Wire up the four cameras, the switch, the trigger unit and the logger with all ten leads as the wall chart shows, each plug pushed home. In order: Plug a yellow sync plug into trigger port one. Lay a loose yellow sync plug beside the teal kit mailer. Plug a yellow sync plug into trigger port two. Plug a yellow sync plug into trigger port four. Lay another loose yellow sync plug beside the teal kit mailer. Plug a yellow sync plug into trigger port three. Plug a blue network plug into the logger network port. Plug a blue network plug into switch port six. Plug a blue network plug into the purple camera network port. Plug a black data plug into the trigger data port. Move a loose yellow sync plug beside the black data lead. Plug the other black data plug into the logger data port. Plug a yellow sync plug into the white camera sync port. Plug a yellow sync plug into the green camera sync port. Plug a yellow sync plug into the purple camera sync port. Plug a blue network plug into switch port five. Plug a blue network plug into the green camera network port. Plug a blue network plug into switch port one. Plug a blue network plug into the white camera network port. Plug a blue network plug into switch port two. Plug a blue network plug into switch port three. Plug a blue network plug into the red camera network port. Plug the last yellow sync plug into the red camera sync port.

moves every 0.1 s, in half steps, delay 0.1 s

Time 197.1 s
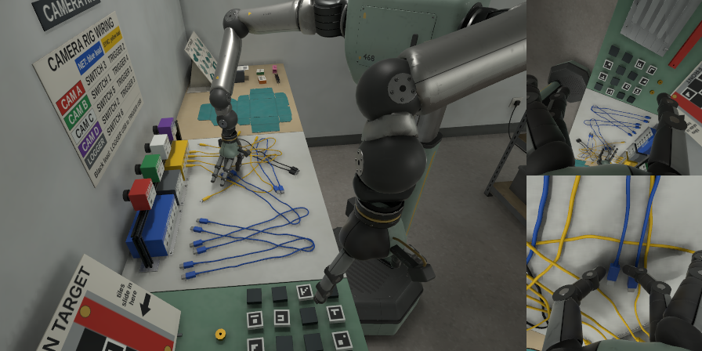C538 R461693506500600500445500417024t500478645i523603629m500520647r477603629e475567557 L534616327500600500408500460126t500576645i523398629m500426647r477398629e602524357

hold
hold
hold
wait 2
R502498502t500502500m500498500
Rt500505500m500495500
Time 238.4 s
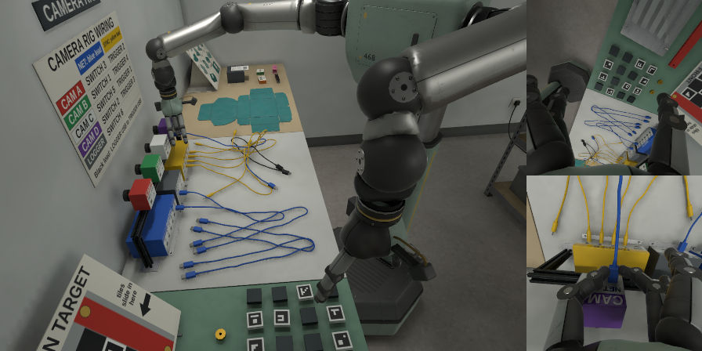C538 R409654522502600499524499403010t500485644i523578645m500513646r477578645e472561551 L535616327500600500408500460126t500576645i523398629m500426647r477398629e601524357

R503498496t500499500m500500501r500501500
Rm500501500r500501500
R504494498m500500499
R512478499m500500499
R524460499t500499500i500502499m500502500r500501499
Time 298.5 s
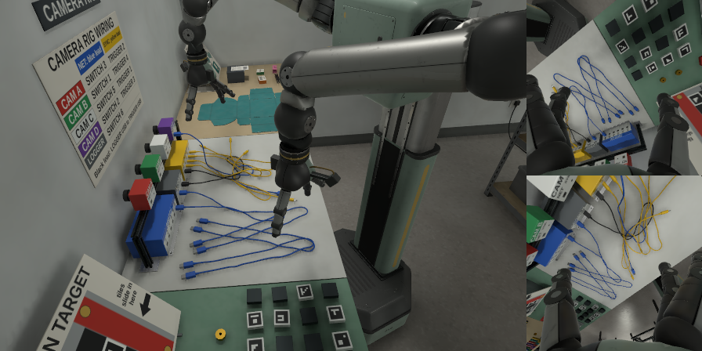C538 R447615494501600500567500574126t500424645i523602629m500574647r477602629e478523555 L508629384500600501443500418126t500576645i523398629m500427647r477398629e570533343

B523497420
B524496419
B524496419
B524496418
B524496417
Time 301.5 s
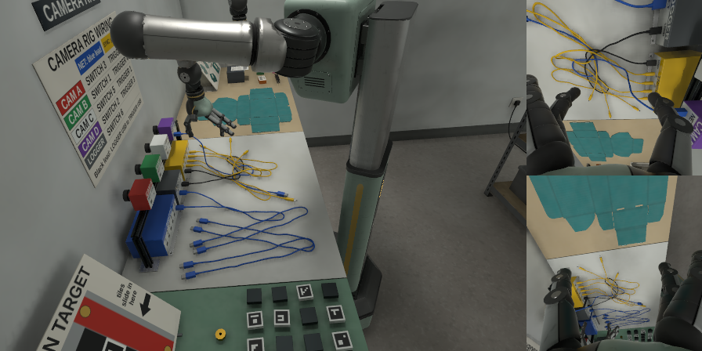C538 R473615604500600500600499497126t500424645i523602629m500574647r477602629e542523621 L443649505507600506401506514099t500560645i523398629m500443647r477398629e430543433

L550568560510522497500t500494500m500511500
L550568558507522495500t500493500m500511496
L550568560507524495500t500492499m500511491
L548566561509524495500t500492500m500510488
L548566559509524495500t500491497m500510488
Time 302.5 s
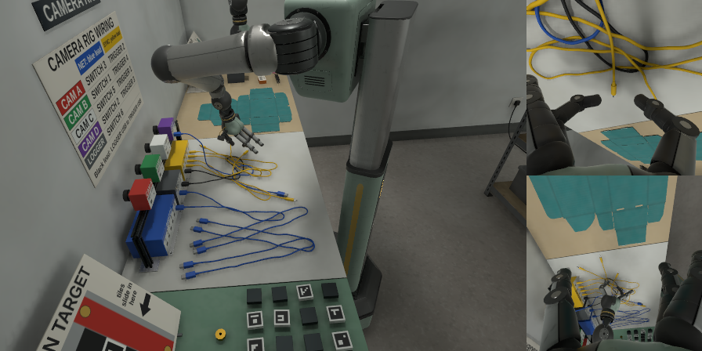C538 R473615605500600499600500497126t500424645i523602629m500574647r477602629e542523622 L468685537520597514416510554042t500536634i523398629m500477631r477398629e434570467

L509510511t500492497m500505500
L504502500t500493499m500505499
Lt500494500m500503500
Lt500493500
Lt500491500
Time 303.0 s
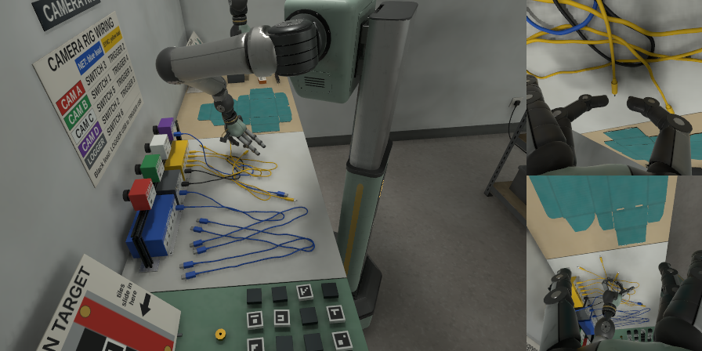C538 R473614604500600499600500497126t500424645i523602629m500574647r477602629e542523621 L470687539521597515418509557024t500526629i523398629m500485630r477398629e436573470

Lt500495500
Lt500496500
Lt500496500
Lt500499499m500503499
Lt500496497i500504503m500508496r500504503
Lt500498500i500500499m500499500r500500499
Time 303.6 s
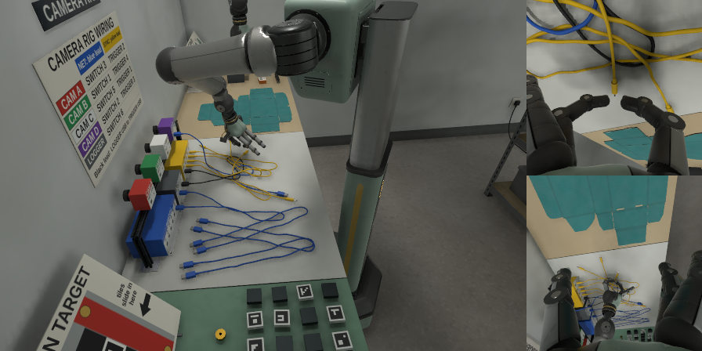C538 R473615605500600499600500497126t500424645i523602629m500574647r477602629e542523621 L470687539521597515418509557013t500518629i523398630m500487630r477398630e436573470

Li500499499m500497501r500499499
Li500497498r500497498
hold
hold
hold
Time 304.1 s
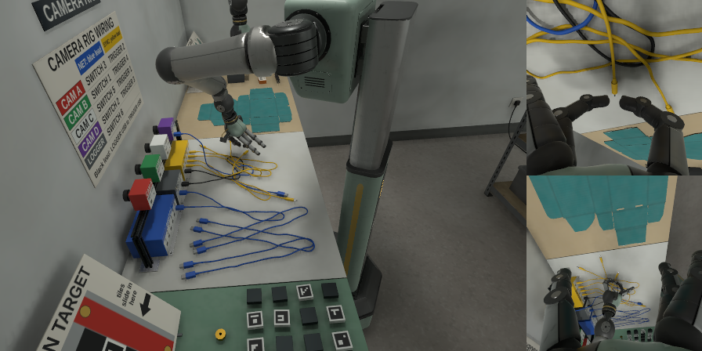C538 R473615605500600499600500497126t500424645i523602629m500574647r477602629e542523621 L470687539521597515418509557012t500516629i523397629m500486630r477397629e436573470

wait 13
L500498498
hold
hold
hold
L501510494495504505500
L503522494489506509500
L505526495487504510500
L503524496487504510500
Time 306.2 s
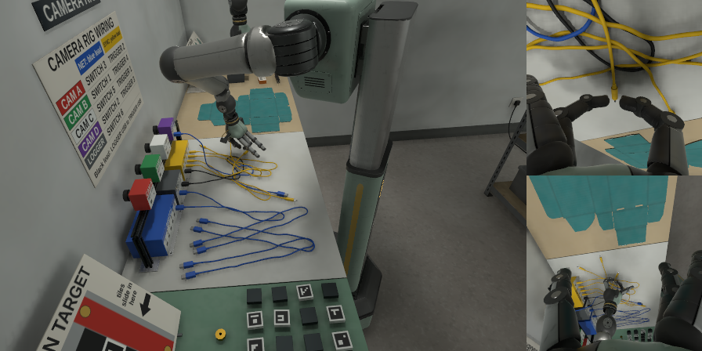C538 R473615604500600499600500497126t500424645i523602629m500574647r477602629e542523621 L470690539518598509419509559012t500516629i523397629m500486630r477397629e437573474

L501524496
L501524496496502502500
L501522496
L500518496
hold
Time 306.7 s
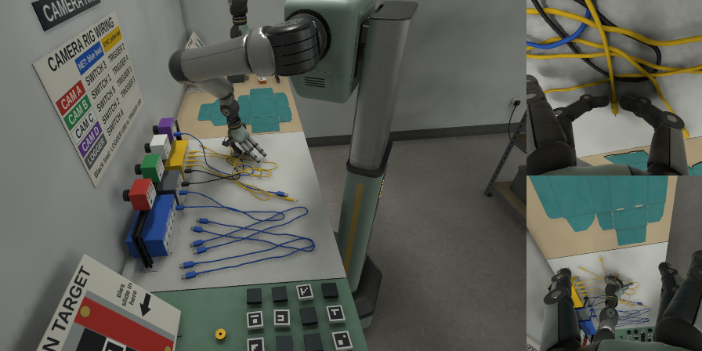C538 R473615605500600499600500497126t500424645i523602629m500574647r477602629e542523621 L470696538515599504420510559012t500516629i523397629m500486630r477397629e441577480

L500502498
hold
L502498498
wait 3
L502502498
hold
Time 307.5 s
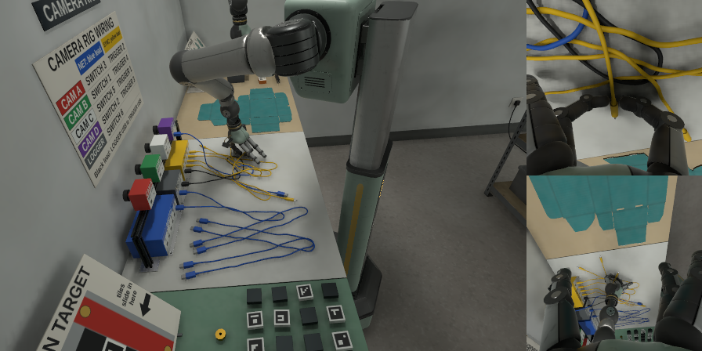C538 R473615605500600499600500497126t500424645i523602629m500574647r477602629e542523621 L470698538515599504420510560012t500516629i523397629m500486630r477397629e442578480

L502502498
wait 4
Lt500496500m500503500
Lt500494500m500505500
hold
Lt500496500m500505500
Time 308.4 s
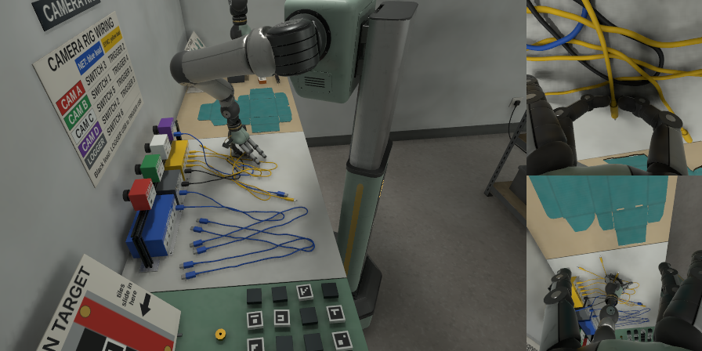C538 R473615605500600499600500497126t500424645i523602629m500574647r477602629e542523621 L470699538515599504420509560007t500513629i523397629m500488631r477397629e442579480

Lt500501500m500502499
Lt500498498i500502502m500506497r500502502
Lt500496497i500506505m500509495r500506505
Lt500495497i500508506r500508506
L501488496i500507505r500507505
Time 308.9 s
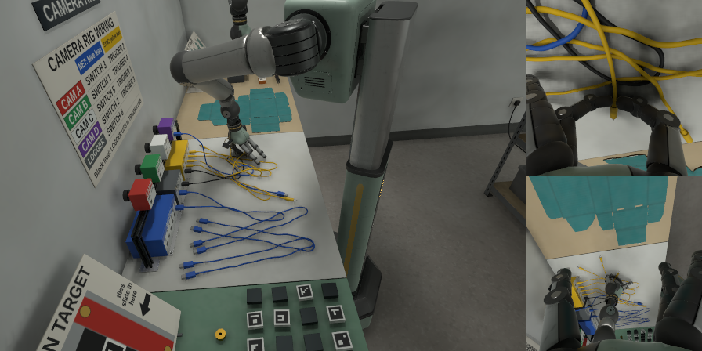C538 R473615605500600499600500497126t500424645i523602629m500574647r477602629e542523621 L470699538515599504420510560002t500511628i523399631m500491630r477399631e442579480

L501470494i500506505r500506505
L503462492500496500500i500507504r500507504
L504468487500488502500i500507504r500507504
L510474481498478502500i500507504r500507504
L513474472497470504500i500507504r500507504
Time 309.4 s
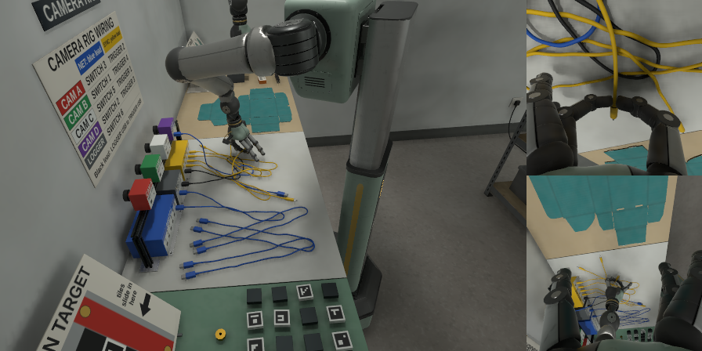C538 R473615605500600499600500497126t500424645i523602629m500574647r477602629e542523621 L471692536514599504418509556002t500511628i523412640m500491630r477412640e439575478

L514474468497466504500i500507504r500507504
L516474466495464505500i500507503r500507503
L516474466495464505500e492490487
L518472466497464506500
L516472464497464506500
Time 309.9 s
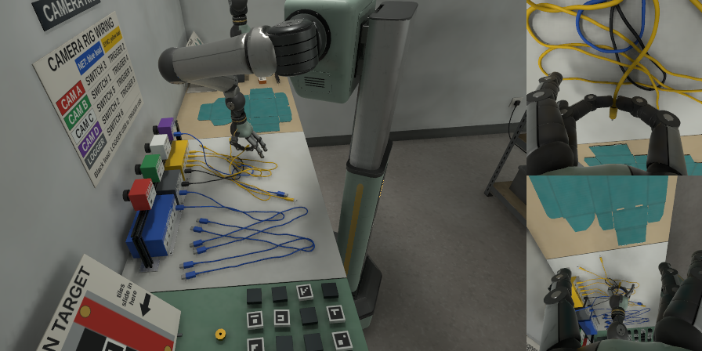C538 R473615604500600499600500497126t500424645i523602629m500574647r477602629e542523621 L474686530509600504405507531002t500511628i523421644m500491630r477421644e436573472

L516472464495464505500
L510472465495464505500
L504472465495464505500
L498474468497464504500
L490476471500464502500
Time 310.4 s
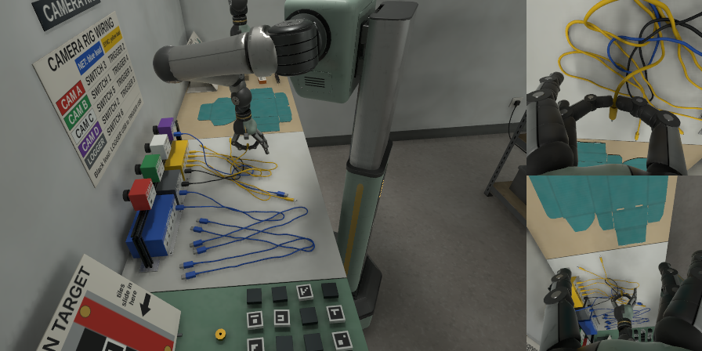C538 R473615605500600499600500497126t500424645i523602629m500574647r477602629e542523621 L477678520502600501400502494002t500511628i523422645m500491630r477422645e434571468

L484478472502464502500
L479482474506464499500
L471484479508464499500
L465484480508466499500e487488445
L459484481510466499500e488486439
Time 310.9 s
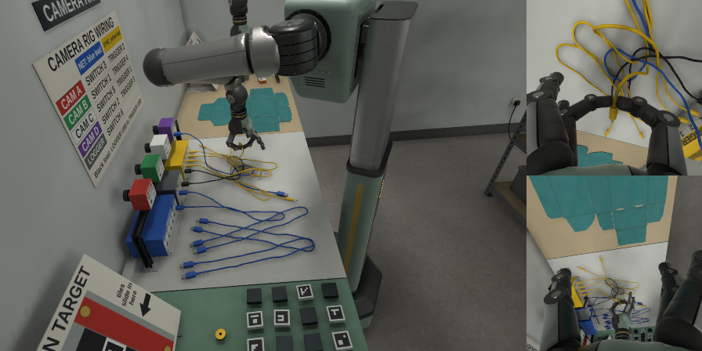C538 R473615604500600499600500497126t500424645i523602629m500574647r477602629e542523621 L471673513500600505408502460002t500511628i523422645m500491630r477422645e431569457

L455484481510464499500
L455484481510464497500
L456484483510466497500
L456484483510466499500
L455484481510464499500
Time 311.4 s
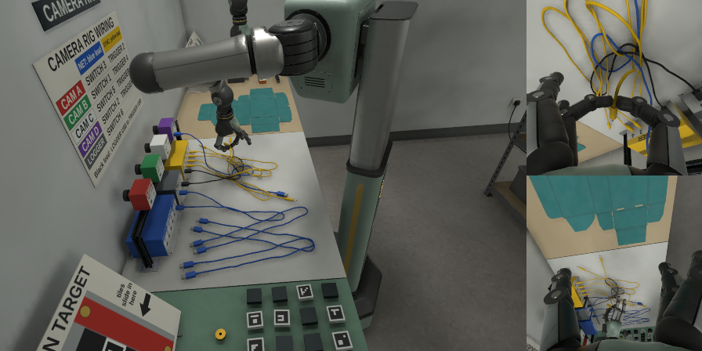C538 R473615604500600499600500497126t500424645i523602629m500574647r477602629e542523621 L460669509499599513424508435002t500511628i523422645m500491630r477422645e429567440

L455484481510464499500
L454484484508464499500
L456484483508464499500
L456484483510466499500e506488455
L456484483510466499500
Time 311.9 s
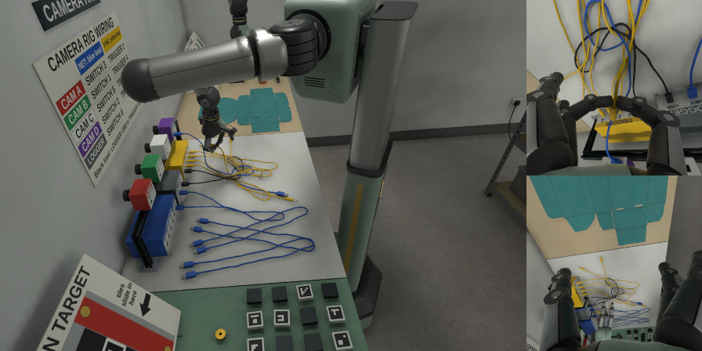C538 R473614604500600499600500497126t500424645i523602629m500574647r477602629e542523621 L446665505494598520454515413002t500511628i523422645m500491630r477422645e430565425

L455484481510464499500
L458484483510464499500
L458484483508466499500
L464486486508470499500
L473490491506474499500
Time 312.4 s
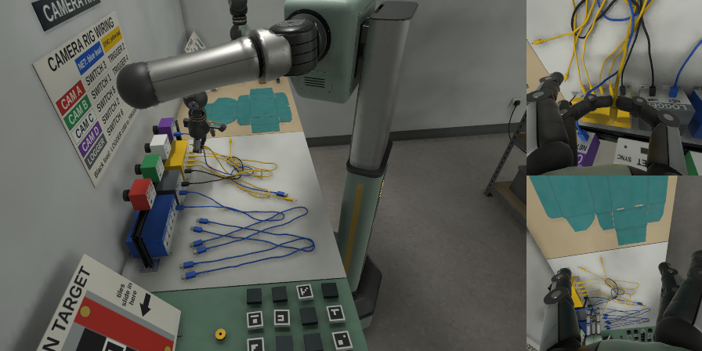C538 R473614604500600499600500497126t500424645i523602629m500574647r477602629e542523621 L434661501488596526484524404002t500511628i523422645m500491630r477422645e433564414

L475492493504482500500
L467494494502492500500
L461494495
L465496494
L475498497
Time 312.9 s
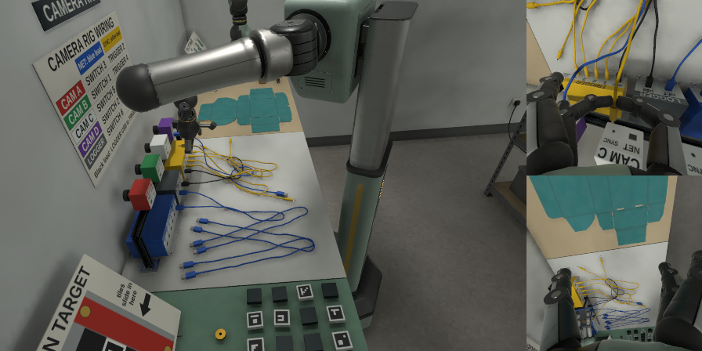C538 R473614604500600499600500497126t500424645i523602629m500574647r477602629e542523621 L424659499485595527498527404002t500511628i523422645m500491630r477422645e434563410

hold
L500498500
hold
hold
hold
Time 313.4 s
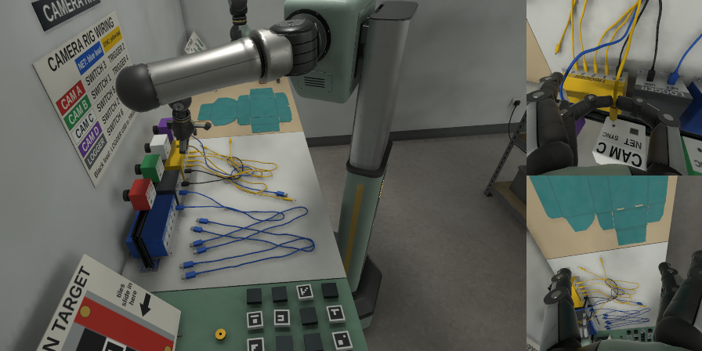C538 R473614604500600499600500497126t500424645i523602629m500574647r477602629e542523621 L421659499485595527498527404002t500511628i523422645m500491630r477422645e434563410

L502498498
hold
L498498498500498500500
L492500501502496498500
L490502501502496498500
L490502499500496498500
L492500499500496498500
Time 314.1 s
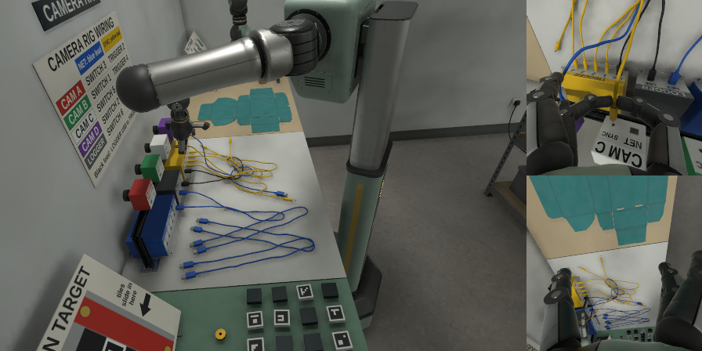C538 R473614604500600499600500497126t500424645i523602629m500574647r477602629e542523621 L419659499485595527500528404002t500511628i523422645m500491630r477422645e434564410

L492500499
L490500499
L490498499e497494506
L490498499e497492504
L488498500
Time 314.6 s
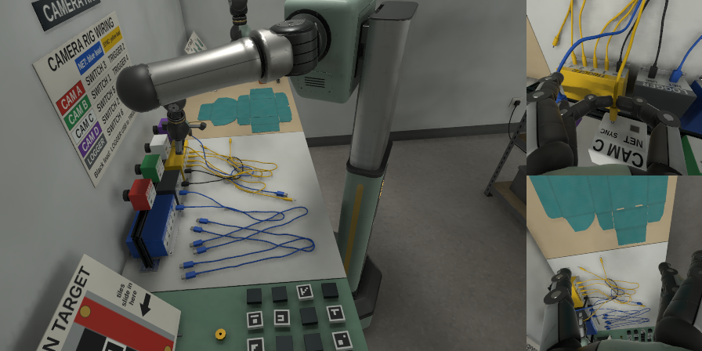C538 R473614604500600499600500497126t500424645i523602629m500574647r477602629e542523621 L417660499486595527502528404002t500511628i523422645m500491630r477421644e434563410

L488498500
hold
hold
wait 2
L492496499
L486494498
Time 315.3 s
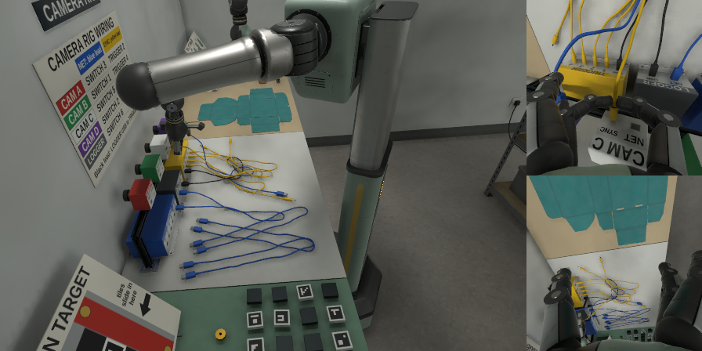C538 R473614604500600499600500497126t500424645i523602629m500574647r477602629e542523621 L416660499486595527502528404002t500511628i523422645m500491630r477421644e434563410

L482494498
L480494499
L478494499
L474494499
hold
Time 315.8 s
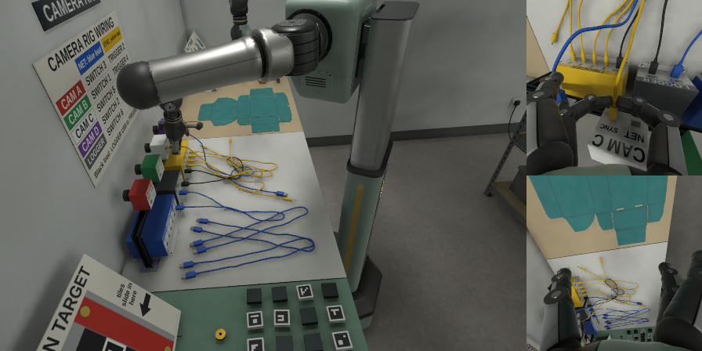C538 R474614604500600499600500497126t500424645i523602629m500574647r477602629e542523621 L414659498486595527502527404002t500511628i523422645m500491630r477421644e434563411

hold
hold
hold
hold
L488496498
L494496497
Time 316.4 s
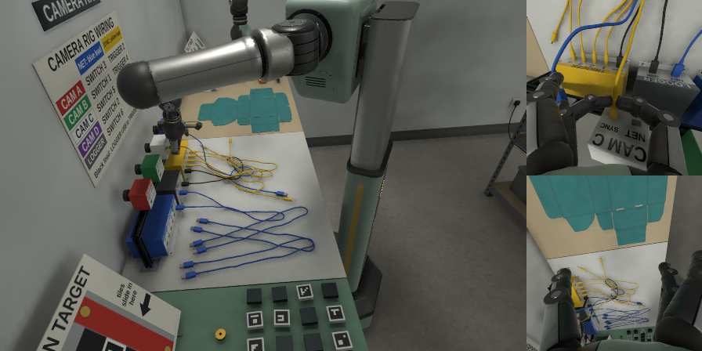C538 R474614604500600499600500497126t500424645i523602629m500574647r477602629e542523621 L414659498486595526502527404002t500511628i523422645m500491630r477421644e433563411

L496496497t500498499i500494497m500505497r500494498
L498496496t500502500i500487493m500499499r500487493
Lt500505501i500482489m500495500r500483489
L498494498t500502501i500485491m500498500r500484489
L508478499t500504501i500490493m500497500
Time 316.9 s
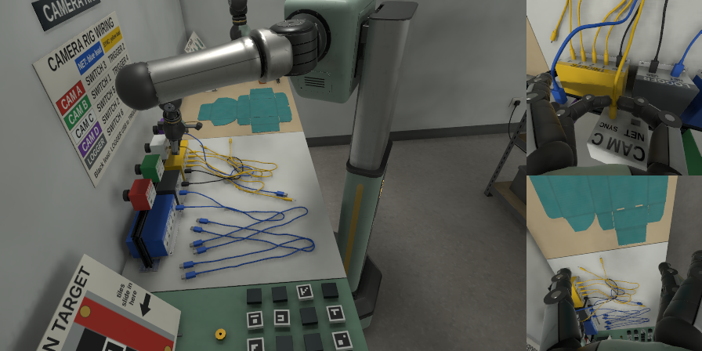C538 R473615604500600499600499497126t500424645i523602629m500574647r477602629e542523621 L413659498486595527502527404008t500513629i523407637m500488631r477407637e434563410

L522462501t500502500i500493494m500498500r500493495
L546456510500504500500r500496497
L559462521500510500500
L550480532498520502500i500496496
L533496542496532502500e486494548
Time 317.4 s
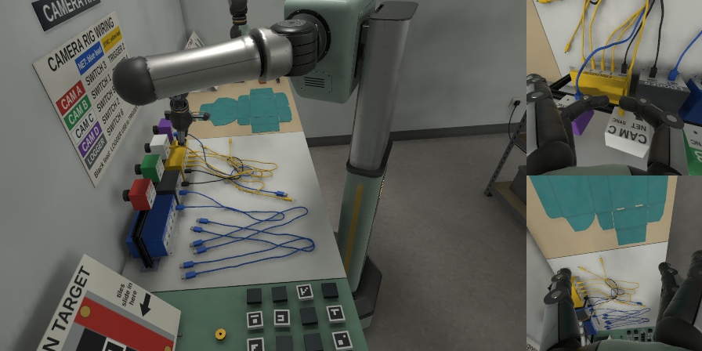C538 R473614604500600500600500497126t500424645i523602629m500574647r477602629e542523621 L421651500487595528499528404012t500516629i523402633m500485631r477397629e433559410

L527504551494538503500m500501500e483496559
L525506553497538504500e485494560
L525508553497536504500i500496496e488500562
L527508553497536504500e490506562
L527510555497538504500e492506565
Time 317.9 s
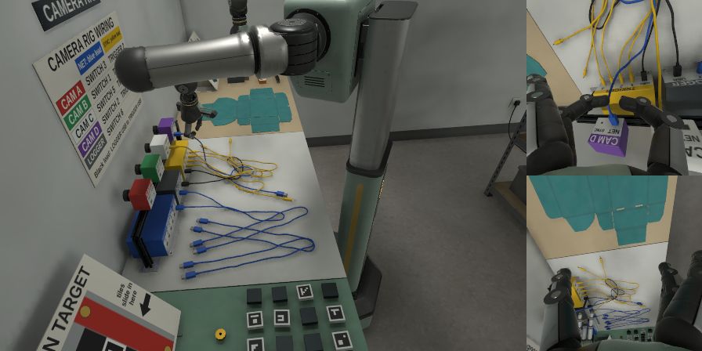C538 R473615604501600499600499497126t500424645i523602629m500574647r477602629e542523621 L429652514492596527467523409012t500516629i523402633m500486631r477397629e430558424

L527516555497538504500e494508565
L527520553499538504500i500496496e498510563
L524524549499536504500e499508559
L523528552501536506500
L524532549501538506500
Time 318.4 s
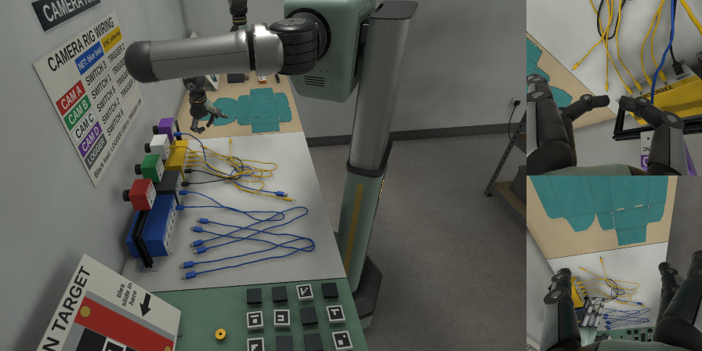C538 R473614604500600499600500497126t500424645i523602629m500574647r477602629e542523622 L436657529498596527436519425012t500516629i523403634m500486631r477397629e428560441

L527532553500538504500i500496497
L525536551499536504500
L524536549501536506500
L524534547501538506500i500496496
L522532546501538506500
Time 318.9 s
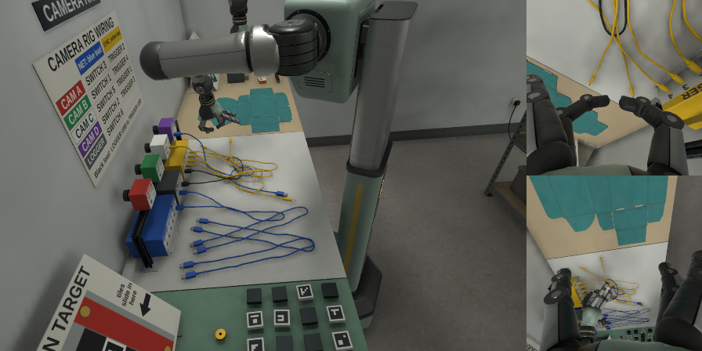C538 R473615605500600499600500497126t500424645i523602629m500574647r477602629e542523621 L442667544503597526413516452012t500516629i523401632m500486631r477397629e431565458

L522534544501536506500i500496497
L524544549501536506500i500497498e529520569
L527552557503536506500i500497497e536524576
L525550555503534506500
L521544542502530504500i500498498
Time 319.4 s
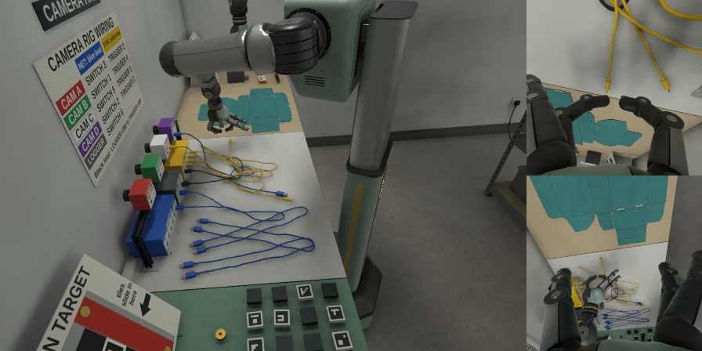C538 R473615605500600499600500497126t500424645i523602629m500574647r477602629e542523622 L450680559508597524401511489012t500516629i523399631m500486631r477397629e437570476

L514530531502522504500
L510520517502516502500
L505508507
hold
hold
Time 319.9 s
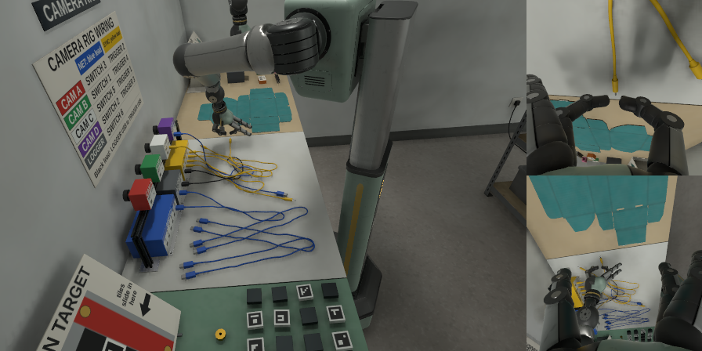C538 R473615604500600499600500497126t500424645i523602629m500574647r477602629e542523621 L452687566510597524401510505012t500516629i523399631m500486631r477397629e444575485

L502498498
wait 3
L503516494
L505532491500502502500
L505534491
L503528494
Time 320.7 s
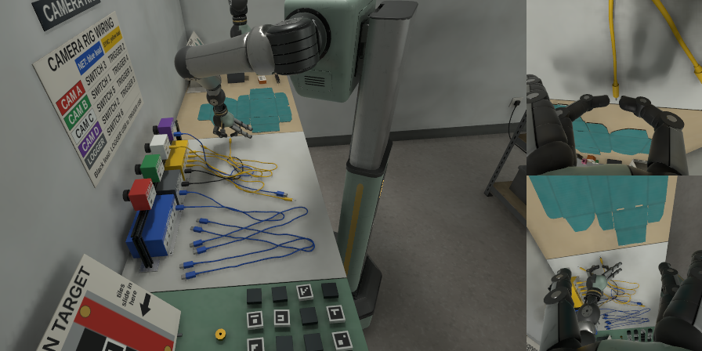C538 R473615605500600499600500497126t500424645i523602629m500574647r477602629e542523621 L453691565510597524401509505012t500516629i523399631m500486631r477397629e445577486

L503526494500500500500
L501522496
L501518496
L501516496
hold
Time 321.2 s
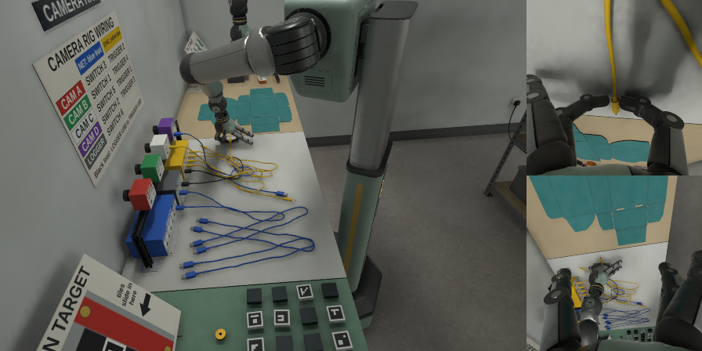C538 R473615605500600499600500497126t500424645i523602629m500574647r477602629e542523621 L453698564510597524401509505012t500516629i523399631m500486631r477397629e447582486

hold
L502500498
hold
Lt500501501
Lt500501502
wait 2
L501498494
L503496490t500499501i500499499m500502500
Lt500495500m500505500
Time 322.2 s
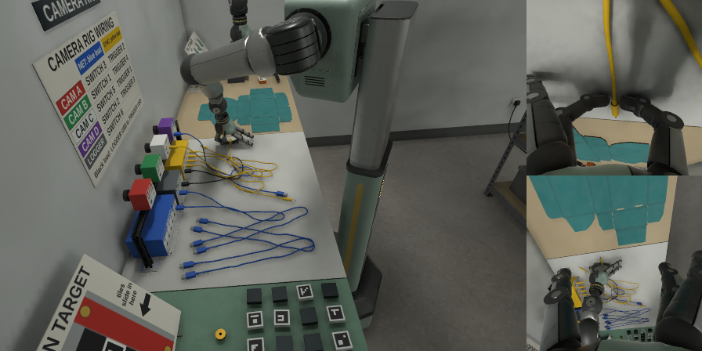C538 R473615605500600499600500497126t500424645i523602629m500574647r477602629e542523621 L453699564510597524401509505011t500516629i523399631m500486631r477397629e447583486

Lm500505500
L500498498t500495500i500498498m500505500
Lt500496500m500505500
Lt500499500m500503500
Lt500499499i500498498m500504498r500501501
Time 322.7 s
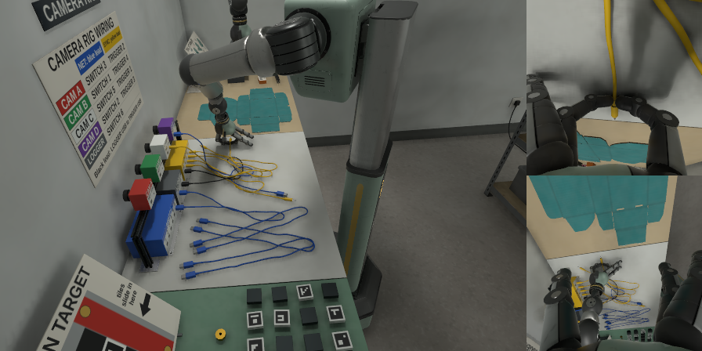C538 R473615605500600499600500497126t500424645i523602629m500574647r477602629e542523621 L453699563510597524401509505001t500511629i523400632m500492631r477397629e446582486

Lt500497498i500501500m500507496r500503503
L502496498i500502502r500505504
L503480494t500496497i500503502m500507496r500506505
L505462489500498500500t500495497i500502502m500507495r500506505
L511462478498492500500i500503502m500508495r500506505
